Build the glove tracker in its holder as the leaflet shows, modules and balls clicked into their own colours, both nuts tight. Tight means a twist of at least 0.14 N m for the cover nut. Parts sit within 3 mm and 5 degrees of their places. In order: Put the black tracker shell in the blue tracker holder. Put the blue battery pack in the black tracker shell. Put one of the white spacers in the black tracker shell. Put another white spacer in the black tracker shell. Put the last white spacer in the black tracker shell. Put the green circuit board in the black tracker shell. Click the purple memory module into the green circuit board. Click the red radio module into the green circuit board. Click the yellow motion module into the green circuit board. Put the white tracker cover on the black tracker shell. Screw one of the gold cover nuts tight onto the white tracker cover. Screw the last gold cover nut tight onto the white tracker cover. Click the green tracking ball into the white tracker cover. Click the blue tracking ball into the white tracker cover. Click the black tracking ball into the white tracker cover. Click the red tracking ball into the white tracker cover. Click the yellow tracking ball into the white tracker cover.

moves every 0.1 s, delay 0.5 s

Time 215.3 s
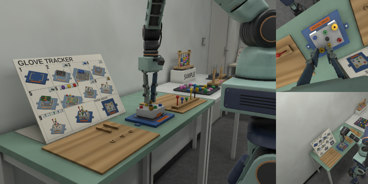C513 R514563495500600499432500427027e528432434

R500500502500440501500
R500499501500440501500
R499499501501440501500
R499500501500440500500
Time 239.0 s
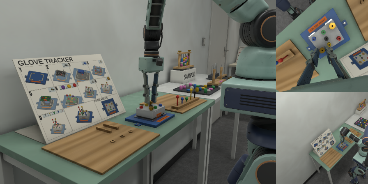C513 R514564495500600499420500440028e528433433

R500500500500452501500
R500501500500452500500
R500500501501451501500
R500500500501451501500
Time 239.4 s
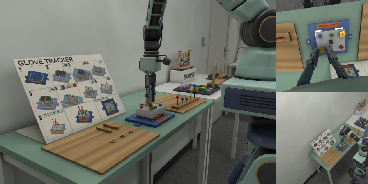C513 R514564495500600499466499406028e530431436

R500499500501451501500
R500500501500452501500
R500500501500451501500
R500500501500453501500
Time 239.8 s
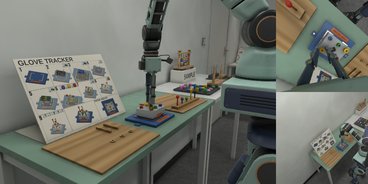C513 R514564495500600499537499407028e535427442

R499499500500460501500
R499499500501469501500
R500501500501483501500
R501502499500495500500
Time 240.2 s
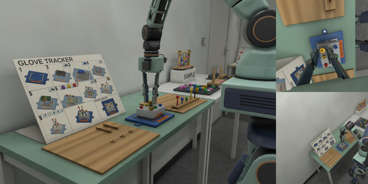C513 R514564495499600500590501456028e541424448

hold
R500501500500500500488
hold
hold
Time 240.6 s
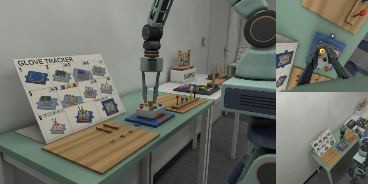C513 R514564495498600501599502510028e546422453

hold
hold
R500500500500501500494
hold
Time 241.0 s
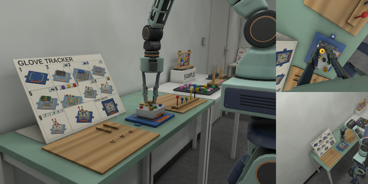C513 R514564495498600500599502512021e546422454

hold
R499500500499508500500
R499500500499517500500
R499500500500520500500
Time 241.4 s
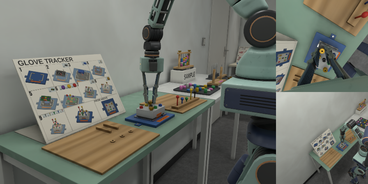C513 R514564495498600500599502512020e546422454

R500500500500520500500
R500500500500521500500
R500500500500520500500
R499500500500520500500
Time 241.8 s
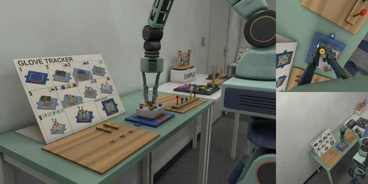C513 R514564495498600500600502503020e545422454

R499500500500519500500
R499500500500512500500
hold
hold
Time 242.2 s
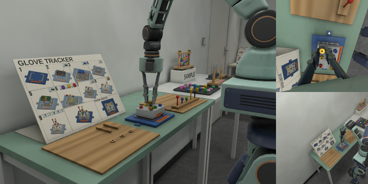C513 R514564495498600500596502473020e543423451

R499500500500500500515
R499500500500500500507
hold
hold
